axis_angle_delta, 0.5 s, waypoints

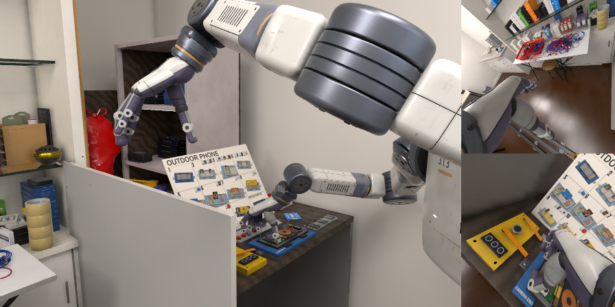R 403 -485 856, 5 11 -99, 89 -46 0, 32, tips 16 14 108, 16 79 109, 6 44 74, -10 40 66, -21 39 59. L 618 -93 1225, 0 0 -100, -100 0 0, 96, tips 15 12 123, 21 -106 124, 4 -106 125, -13 -107 122, -28 -104 102. Base. Camera 498 531 1311, -1 -98 -18, -100 1 -1

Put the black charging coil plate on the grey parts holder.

right position: -4.1 -3.6 0.9; rotation: -0.10 0.02 0.99 34.0; thumb: 0.0 0.0 0.1; index: 0.0 0.1 -0.1; middle: 0.0 0.0 0.0; ring: 0.0 0.0 0.0; little: 0.0 0.0 0.0
left position: 0.0 0.0 0.0
base: 0.0 0.0 0.0
